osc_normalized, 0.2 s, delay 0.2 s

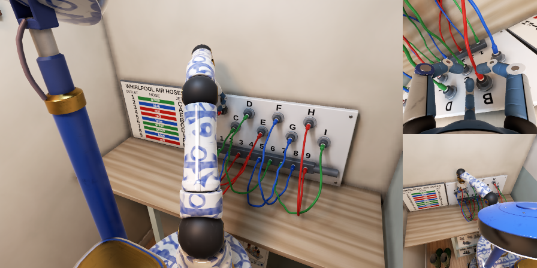R 583 227 1174, 17 -8 -98, 82 56 10, 27, tips 0 -21 133, 18 11 133, -18 11 133. Base. Camera -290 -242 1655, 73 46 -50, 49 -87 -7

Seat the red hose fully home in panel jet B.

[0.033, 0.004, -0.052, -0.002, -0.014, -0.014, 0.72, 0.000, 0.011, -0.014, -0.023, -0.013, -0.013, 0.024, -0.012, -0.013, 0.000, 0.000, 0.000]
